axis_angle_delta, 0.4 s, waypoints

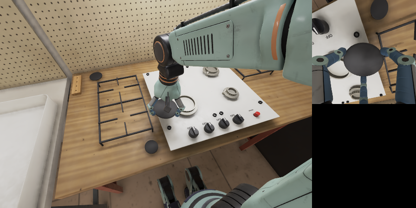R 343 63 929, 0 1 -100, 77 64 1, 93, tips 0 -55 147, 46 24 147, -50 27 147. Base. Head -17 53. Camera 64 188 1350, 58 -18 -79, -30 -96 0

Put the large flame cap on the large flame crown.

position: 1.6 -8.9 0.4; rotation: -0.08 -0.01 -1.00 7.0; gripper: 7.8; thumb: 0.0 1.4 -0.1; index: -2.1 -1.0 -0.3; middle: 2.1 -1.2 -0.2
